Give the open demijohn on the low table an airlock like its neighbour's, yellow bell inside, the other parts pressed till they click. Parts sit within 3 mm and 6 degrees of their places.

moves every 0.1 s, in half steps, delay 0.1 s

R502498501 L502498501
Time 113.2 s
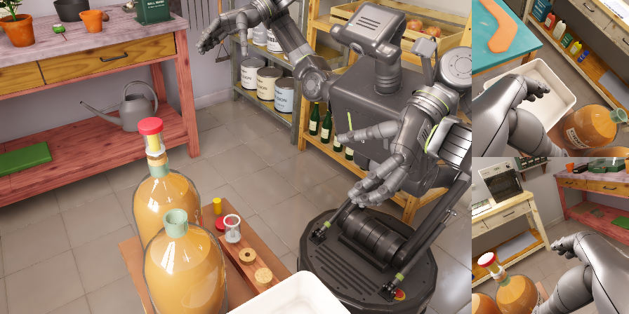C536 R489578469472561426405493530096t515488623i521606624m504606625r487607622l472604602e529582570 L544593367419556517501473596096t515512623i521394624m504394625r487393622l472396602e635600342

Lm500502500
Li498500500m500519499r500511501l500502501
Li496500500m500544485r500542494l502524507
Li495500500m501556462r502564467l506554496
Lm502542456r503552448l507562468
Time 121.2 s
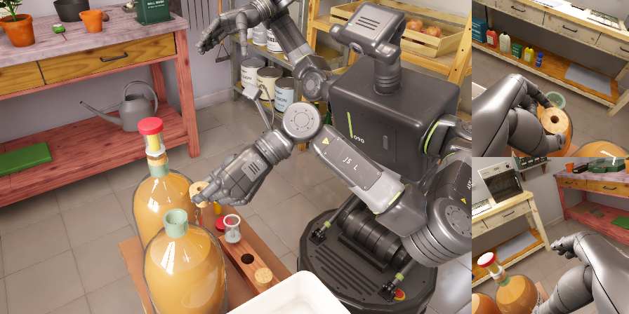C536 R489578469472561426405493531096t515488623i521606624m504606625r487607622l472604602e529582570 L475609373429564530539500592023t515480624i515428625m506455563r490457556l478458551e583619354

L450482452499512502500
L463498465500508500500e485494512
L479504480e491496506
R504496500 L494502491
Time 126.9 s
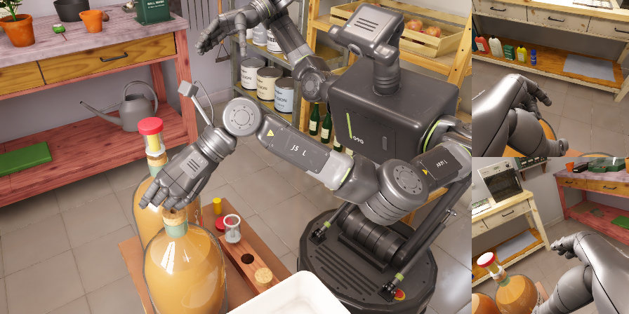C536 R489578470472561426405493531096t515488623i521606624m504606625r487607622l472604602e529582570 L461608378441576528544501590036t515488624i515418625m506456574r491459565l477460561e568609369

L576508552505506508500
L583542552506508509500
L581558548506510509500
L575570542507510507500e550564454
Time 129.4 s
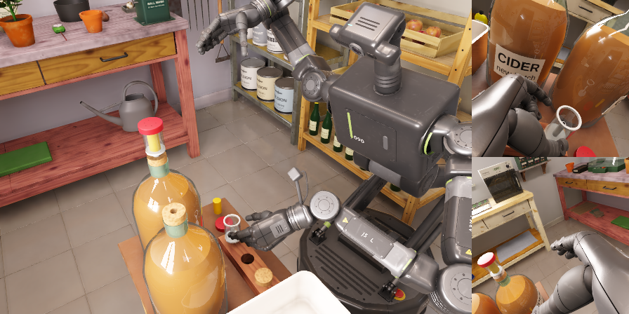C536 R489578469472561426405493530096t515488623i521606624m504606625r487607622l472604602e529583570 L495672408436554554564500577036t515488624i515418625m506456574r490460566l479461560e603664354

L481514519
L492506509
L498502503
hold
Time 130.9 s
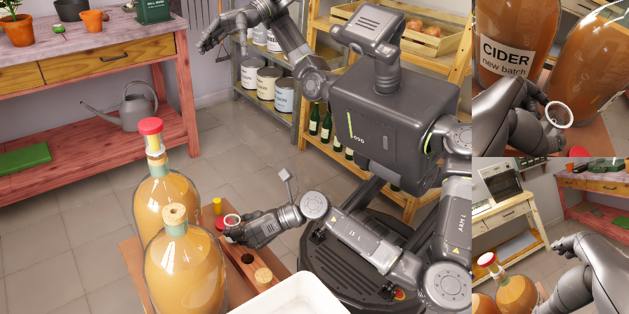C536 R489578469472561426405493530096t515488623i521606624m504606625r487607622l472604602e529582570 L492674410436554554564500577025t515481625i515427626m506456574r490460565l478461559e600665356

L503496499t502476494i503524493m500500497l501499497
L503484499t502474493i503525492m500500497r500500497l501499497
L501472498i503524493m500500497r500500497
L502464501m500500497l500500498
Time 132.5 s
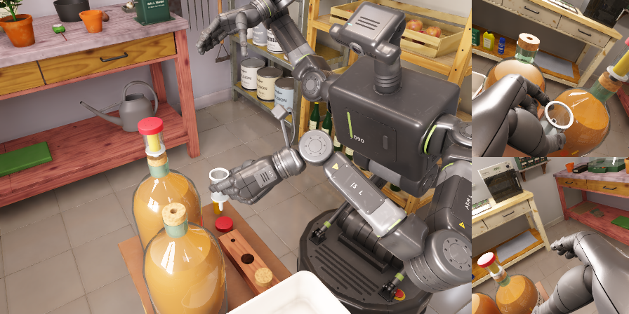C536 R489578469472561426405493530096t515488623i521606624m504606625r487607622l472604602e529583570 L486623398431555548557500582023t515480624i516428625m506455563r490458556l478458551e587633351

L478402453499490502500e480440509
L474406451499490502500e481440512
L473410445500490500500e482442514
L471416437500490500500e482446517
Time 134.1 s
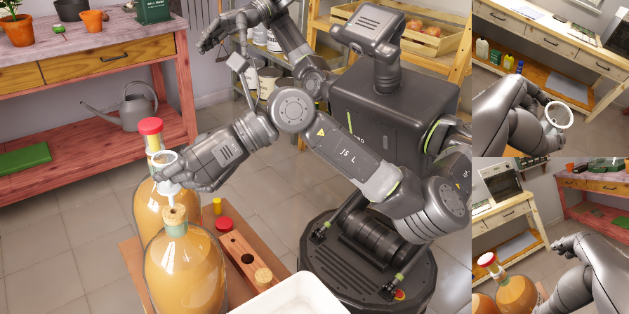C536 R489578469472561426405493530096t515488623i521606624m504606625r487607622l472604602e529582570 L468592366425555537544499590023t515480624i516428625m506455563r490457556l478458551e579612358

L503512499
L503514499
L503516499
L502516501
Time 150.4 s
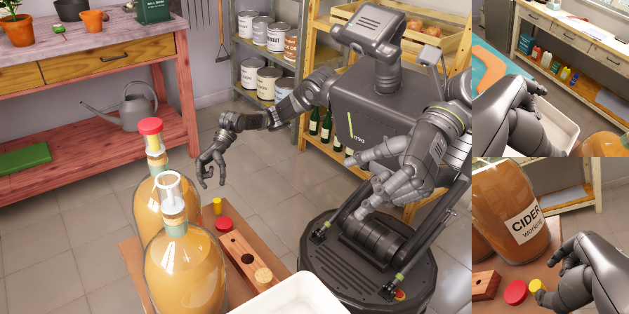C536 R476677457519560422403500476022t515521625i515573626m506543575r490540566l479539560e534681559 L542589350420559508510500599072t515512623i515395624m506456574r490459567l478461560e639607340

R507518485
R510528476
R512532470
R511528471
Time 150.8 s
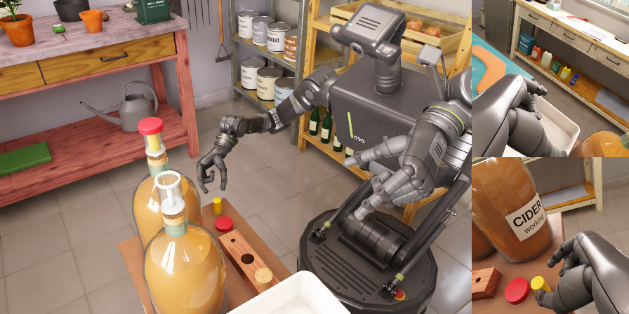C536 R478682453520560422403500476022t515521625i515573626m506543575r490540566l479539560e535685555 L542589350420559508510500599072t515512623i515395624m506456574r490459567l478461560e639607340

R507520478
R505510489
hold
hold
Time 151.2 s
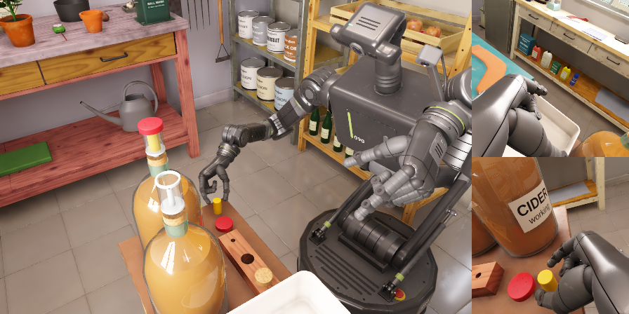C536 R479686449519560422403500476022t515521625i515573626m506543575r490540566l479539560e536687553 L542589350420559508510500599072t515512623i515395624m506456574r490459567l478461560e639607340

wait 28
Rt500506500i500494500
hold
Ri500494500
Rt500505500i500493500
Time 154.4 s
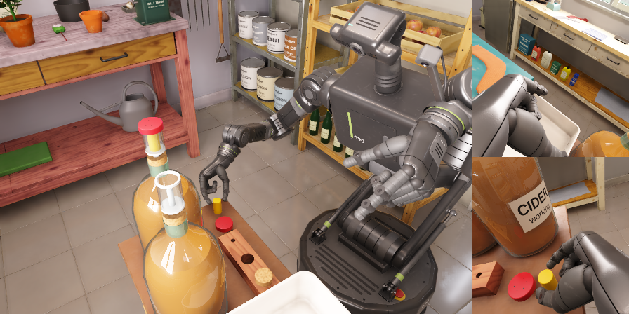C536 R479686449519560422403500476014t515526625i515567626m506543575r490540566l479539560e536687553 L542589350420559508510500599072t515512623i515395624m506456574r490459567l478461560e639607340

Rt500505500i500493500
Ri500493500
Rt500504499i500495498m500500499
Rt500509497i501491496m500500497r500500498l500501498
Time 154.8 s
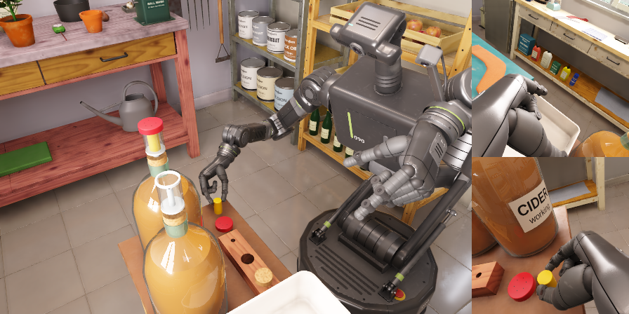C536 R479686449519560422403500476011t515528625i515564627m506543575r490540566l479539560e536687553 L542589350420559508510500599072t515512623i515395624m506456574r490459567l478461560e639607340

Rt501514496i502487495r500500497l501500497
Rt501514496m500500497l501500497
R500490500m500500497r500500497l501500497
R500474500m500500497r500500497
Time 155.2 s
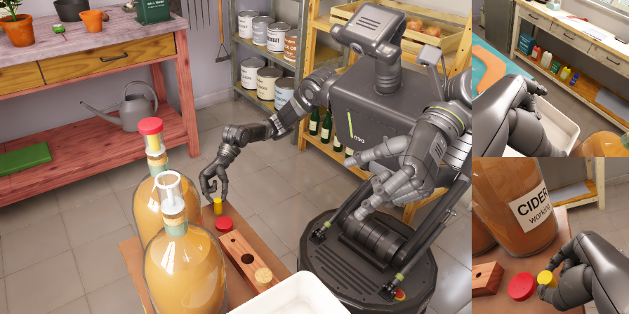C536 R479686449519560422403500476010t515528624i515563625m506543571r490540563l479539557e536687553 L542589350420559508510500599072t515512623i515395624m506456574r490459567l478461560e639607340

R502452497m500500497l500500498
R504430490m500500497r500500497l500500498
R507412478
R511404464m500500497r500501497l500501498
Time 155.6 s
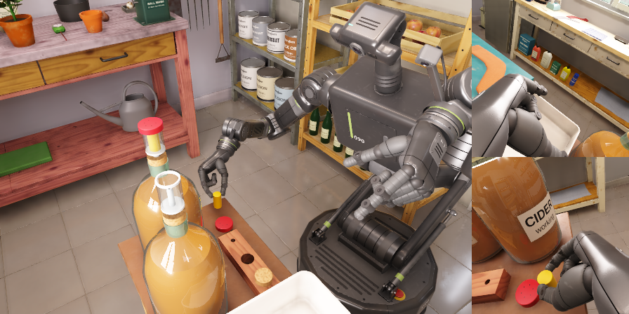C536 R479675447519560422403500476010t515529624i515563625m507544568r490540560l479539554e527685550 L542589350420559508510500599072t515512623i515395624m506456574r490459567l478461560e639607340

R511400455
R514398452500502500500m500500497r500501498l500501498
R514398452
R515398450
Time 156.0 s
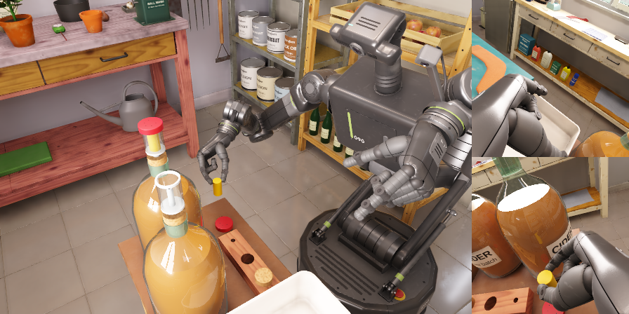C536 R481654438518560422403500477010t515529624i515563625m507544565r490541557l478540552e508679536 L542589350420559508510500599072t515512623i515395624m506456574r490459567l478461560e639607340

R512400451m500501499r500501499l500501499
R512400451497502501500
R511398448
R507400448m500501499r499502499
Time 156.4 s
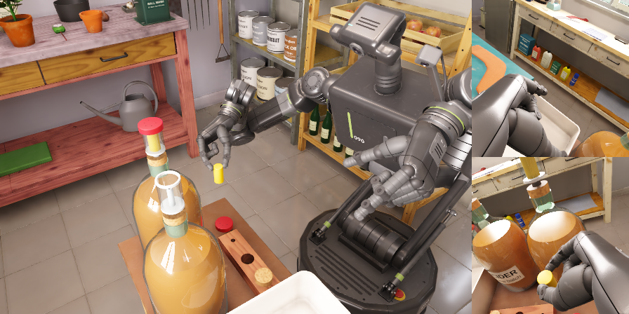C536 R484634427518560422402500478010t515529624i515563625m507545563r490542556l478541551e493667515 L542589350420559508510500599072t515512623i515395624m506456574r490459567l478461560e639607340

R502400444500502500500
R497402441
R492404441
R486408439499502502500
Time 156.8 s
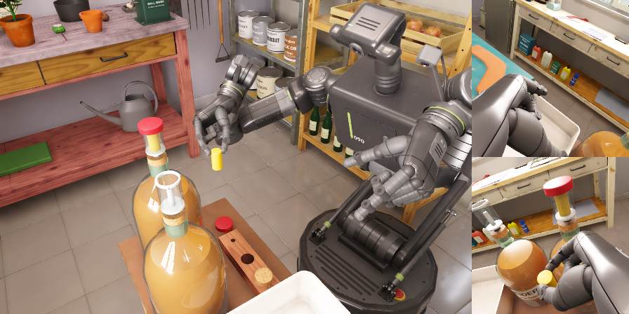C536 R483614414517560422402500479010t515529624i515563625m507545562r490543556l478542551e485650495 L542589350420559508510500599072t515512623i515395624m506456574r490459567l478461560e639607340

R481410436
R475414435
R471420433498502499500
R465424428
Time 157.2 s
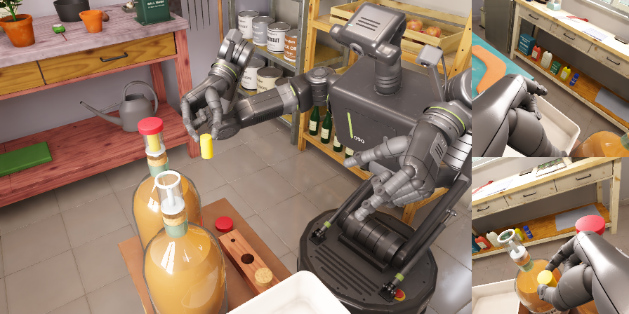C536 R479596400516560422402500480010t515529624i515563625m507545562r490543556l478541551e485633480 L542589350420559508510500599072t515512623i515395624m506456574r490459567l478461560e639607340

R464434421499504502500
R463442416e523430448
R468458412e522430462
R473478415497502501500e524446461
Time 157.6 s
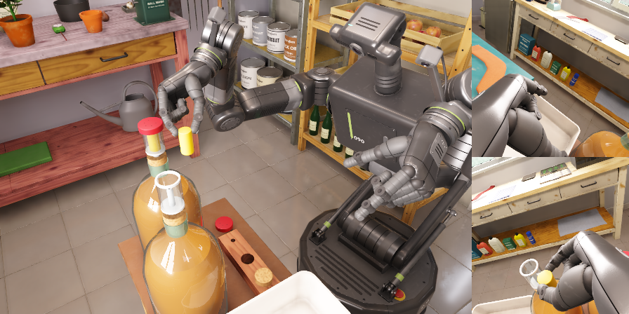C536 R470582380515561422402500481010t515529624i515563625m507545562r490543556l478541551e490617470 L542589350420559508510500599072t515512623i515395624m506456574r490459567l478461560e639607340

R479494428e525468464
R487504449497502501500
R491504473
R496504491
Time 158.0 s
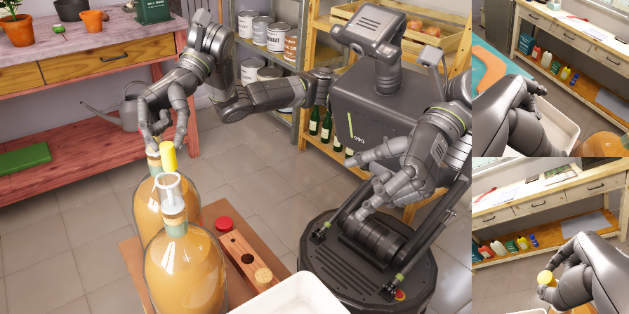C536 R467582368514560421402500482010t515529624i515563625m507545562r490543556l478541551e494612464 L542589350420559508510500599072t515512623i515395624m506456574r490459567l478461560e639607340

hold
hold
hold
hold
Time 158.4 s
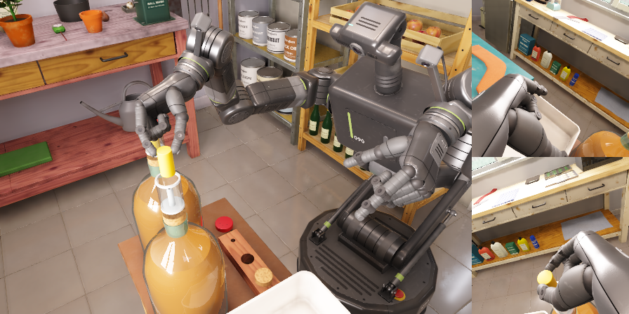C536 R467582368514560421402500483010t515529624i515563625m507545562r490543556l478541551e494612464 L542589350420559508510500599072t515512623i515395624m506456574r490459567l478461560e639607340

R500498504
hold
R500498504
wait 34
R500502504
R497508505
R497512505
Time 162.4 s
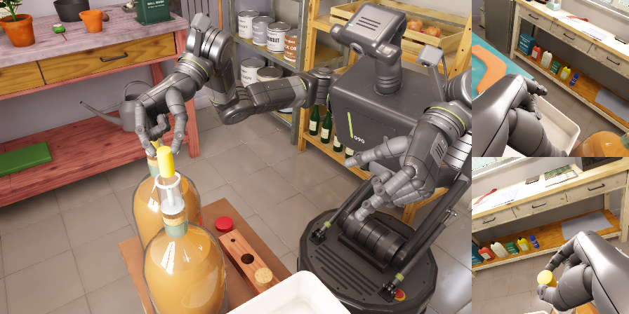C536 R467583368514560421402500483010t515529624i515563625m507545562r490543556l478541551e494613464 L542589350420559508510500599072t515512623i515395624m506456574r490459567l478461560e639607340

R500512504
R501514503
R501516503
R501518503
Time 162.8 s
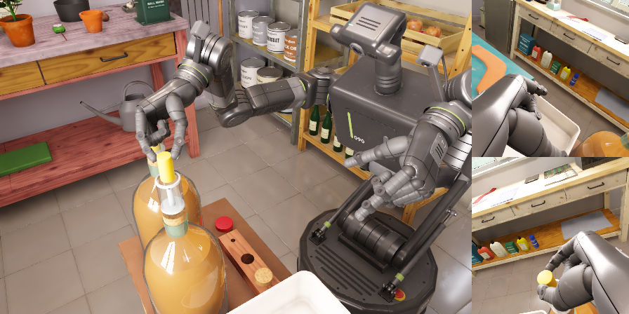C536 R467586368514560421402500483010t515529624i515563625m507545562r490543556l478541551e493616465 L542589350420559508510500599072t515512623i515395624m506456574r490459567l478461560e639607340

R500518504
R500518504
R501516503
R501518503
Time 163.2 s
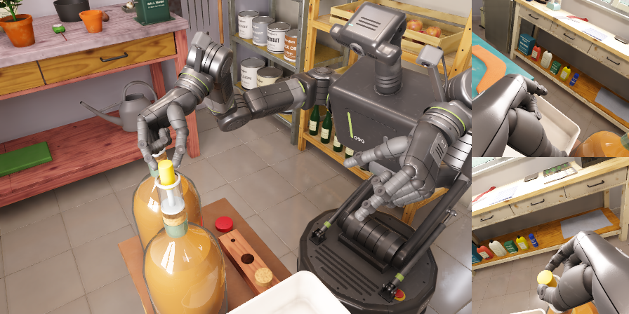C536 R466590368514560421402500483010t515529624i515563625m507545562r490543556l478541551e492620465 L542589350420559508510500599072t515512623i515395624m506456574r490459567l478461560e639607340

R501516503
R501508503
hold
hold
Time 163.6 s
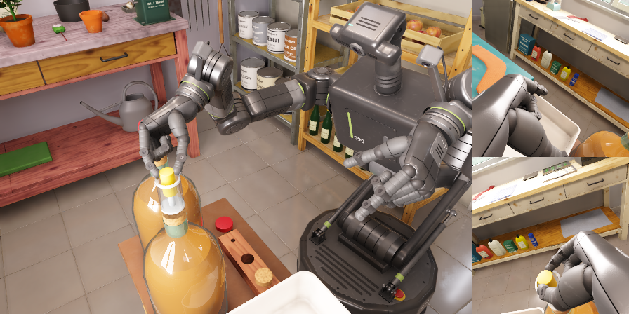C536 R467593368514560421402500483010t515529624i515563625m507545562r490543556l478541551e492622466 L542589350420559508510500599072t515512623i515395624m506456574r490459567l478461560e639607340

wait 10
Rt501514496i502488497
hold
hold
hold
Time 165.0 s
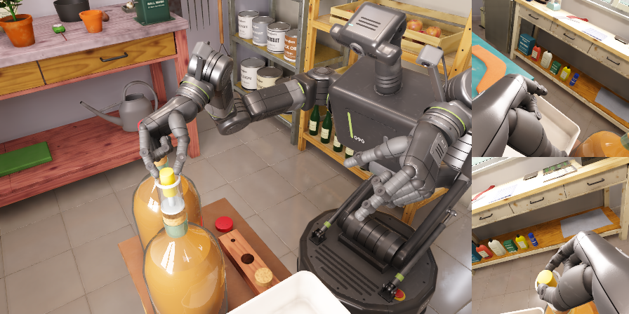C536 R467593368514560421402500483010t515530624i515564626m507545562r490543556l478541551e492622466 L542589350420559508510500599072t515512623i515395624m506456574r490459567l478461560e639607340

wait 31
Rt501507498i501492498
R501494503t500501500i500499500
Rt500499500i500501500
R501492506t500499500i500502500
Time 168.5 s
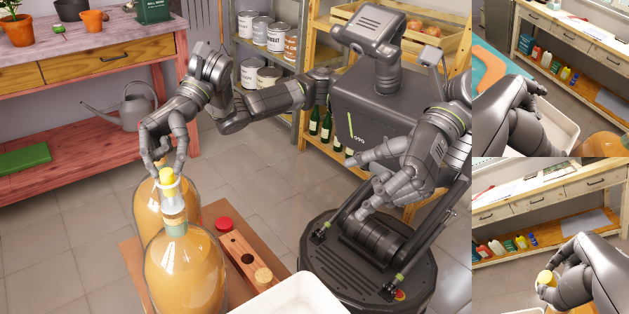C536 R467593368514560421402500482012t515528624i515565626m507545562r490543556l478541551e492621466 L542589350420559508510500599072t515512623i515395624m506456574r490459567l478461560e639607340

R505488515t500498500i500502500
R509486527t500497500i500502500
R520494550t500492500i500508500m500499504r500499502l500499501
R529506570t500487500i500512499m500499506r500498506l501498505
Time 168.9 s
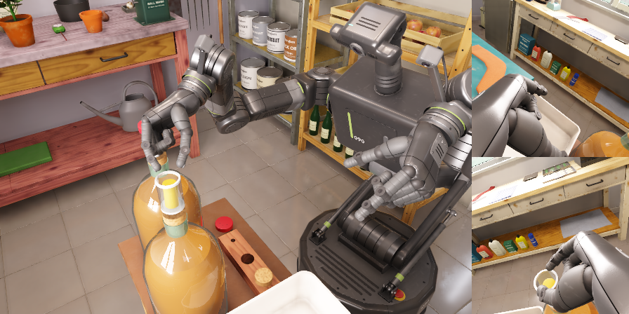C536 R470592375514560421402500483020t515523624i515571626m507545564r490542557l478541551e490623469 L542589350420559508510500599072t515512623i515395624m506456574r490459567l478461560e639607340

R535516588t500484500i500516499r500499504l500499504e473536554
R538522594503498499500t500486500i500514499m500500506r501497504l501499503e474538561
R540528598504498500500m500500505r501498504l500500502e478538562
R541532596504496500500m500499505e482540562
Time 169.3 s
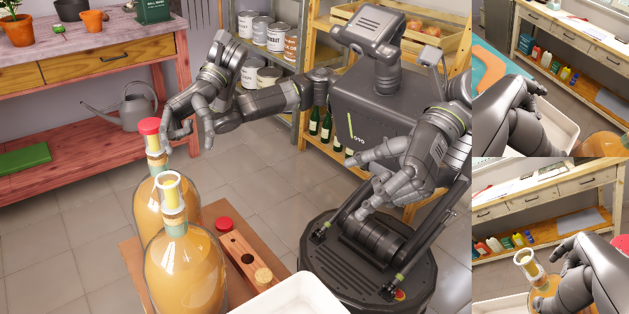C536 R476596392514561422402499482042t515508624i515586625m507544571r490540562l478540555e485631481 L542589350420559508510500599072t515512623i515395624m506456574r490459567l478461560e639607340

R538540594504496500500r500500502l500500502
R533548594504496500500r499501503l501499503
R529556589507496500500
R525564584l500500502
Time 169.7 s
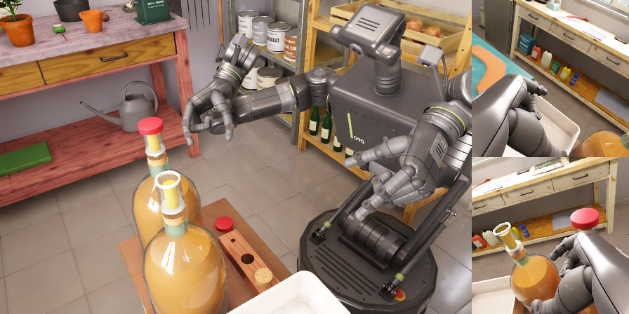C536 R484608413515563424402499480043t515506624i515587625m507543574r490540566l479539559e483640495 L542589350420559508510500599072t515512623i515395624m506456574r490459567l478461560e639607340

R518574577504496500500l500500501
R510582570504496500500
R503586559506498501500
R500592552506498501500
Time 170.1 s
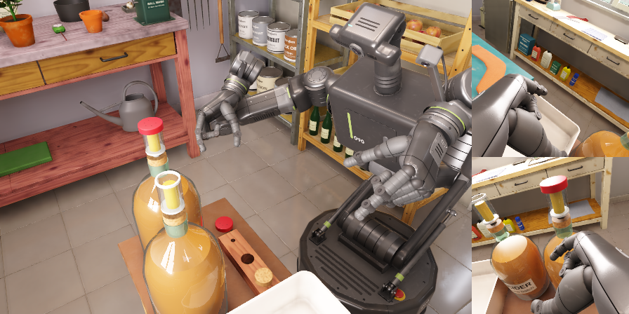C536 R486626427516566426402499479043t515506624i515587625m507543574r490540566l478539560e486654513 L542589350420559508510500599072t515512623i515395624m506456574r490459567l478461560e639607340

R495596546504496500500
R491596541504496500500e551550600
R488598538504498500500e556540596
R489598536504498500500
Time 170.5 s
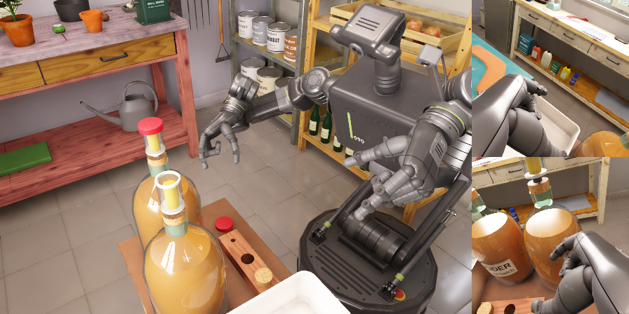C536 R484644435517568428403499477043t515506624i515587625m507543574r490540566l478539560e496665534 L542589350420559508510500599072t515512623i515395624m506456574r490459567l478461560e639607340

R489600536504498500500
R490598531504498500500
R492602528504498500500
R492602524504498500500
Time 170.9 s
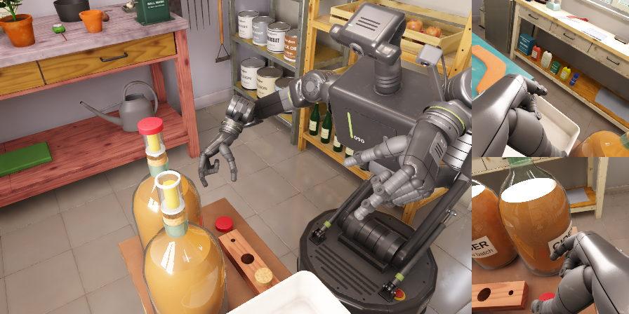C536 R482666441518570431403500475043t515506624i515587625m507543574r490540566l478539560e510671550 L542589350420559508510500599072t515512623i515395624m506456574r490459567l478461560e639607340

R495596516504498500500
R497582508503498502500
R500564500
R503540495502500501500
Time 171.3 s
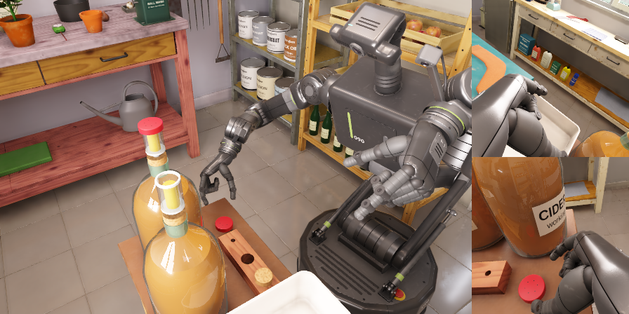C536 R481685443519572433404500473043t515506624i515587625m507543574r490540566l478539560e519675555 L542589350420559508510500599072t515512623i515395624m506456574r490459567l478461560e639607340

R505518496
R501504498
hold
hold
hold
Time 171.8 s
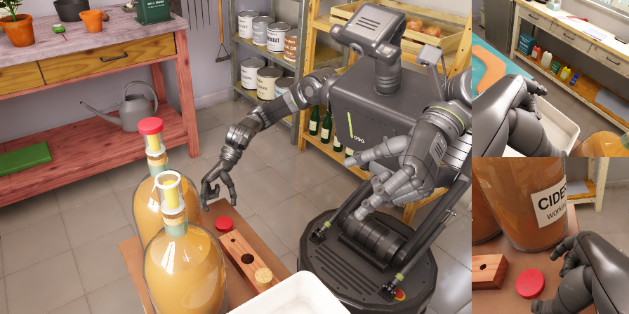C536 R481687443518572433404500473043t515506624i515587625m507543574r490540566l478539560e520677554 L542589350420559508510500599072t515512623i515395624m506456574r490459567l478461560e639607340

hold
R503496499
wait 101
R501500498 Lt500497501i500501500
R503506492 Lt500494502
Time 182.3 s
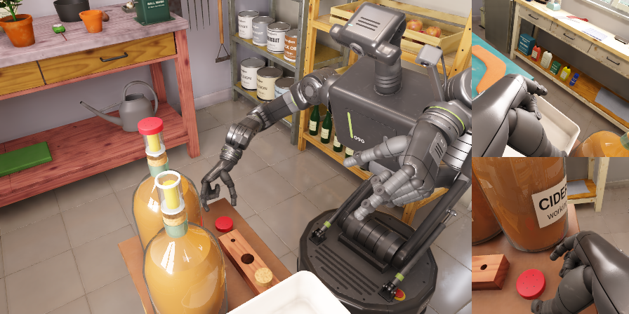C536 R482687442518572433404500473043t515506624i515587625m507543574r490540566l478539560e520677553 L542589350420559508510500599070t515511623i515396624m506456574r490459567l478461560e639607340

R506514483501500498500 Lt500490503i500507502r500500499l500500499
R510524473 Lt500497501i500503501
R512530465
R512528470
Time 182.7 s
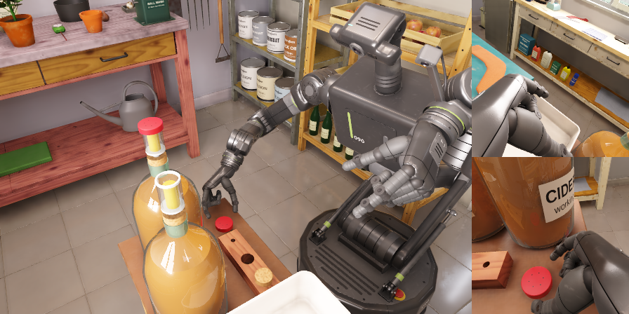C536 R483693436519572434404501473043t515506624i515587625m507543574r490540566l478539560e521682548 L542589350420559508510500599063t515506625i515400625m506456574r490460566l478461559e639607340

R507520478
R505508489
hold
hold
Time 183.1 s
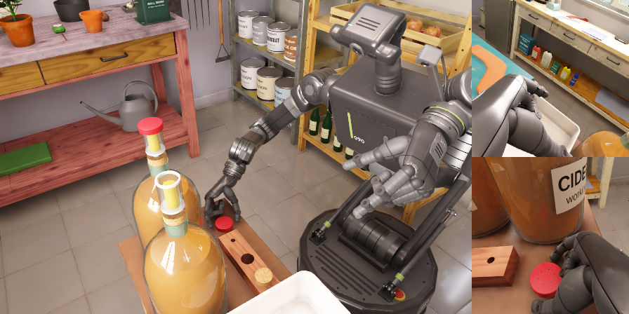C536 R484695434519572434404500473043t515506624i515587625m507543574r490540566l478539560e522685545 L542589350420559508510500599064t515507625i515399625m506456574r490460566l478461559e639607340

hold
hold
hold
L501498503
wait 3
Rt500505500i500493500
hold
hold
Rt500504500i500495500
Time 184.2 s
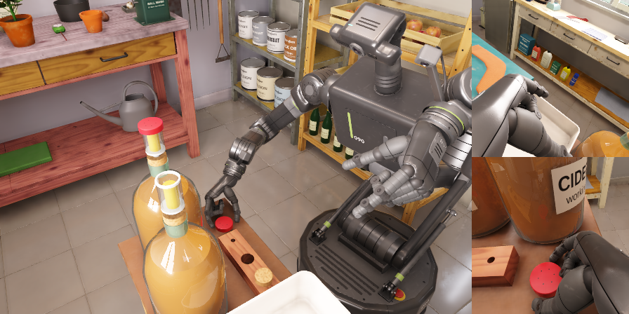C536 R484695434519572434404500473037t515510624i515581625m507543574r490540566l478539560e522685545 L542589350420559508510500599064t515507625i515399625m506456574r490460566l478461559e639607340

Ri500495500
Rt500503500
Rt501500500i500500501
Rt501506500i501494500r500500499l500500499
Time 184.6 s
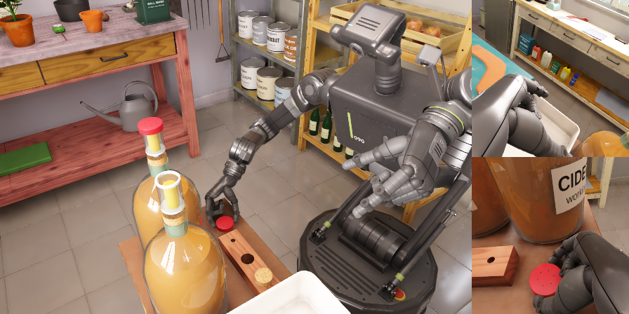C536 R484695434519572434404500473033t515513624i515578626m507543574r490540566l478539559e522685545 L542589350420559508510500599064t515507625i515399625m506456574r490460566l478461559e639607340

Rt501513498i501487498m500500497r500500497l501500497
Rt501518498i502483497
R500490500t500517498m500500497r500500497l501501497
R502476501t500519497i502482496m500500497r500500497l501501497
R502454501m500500497
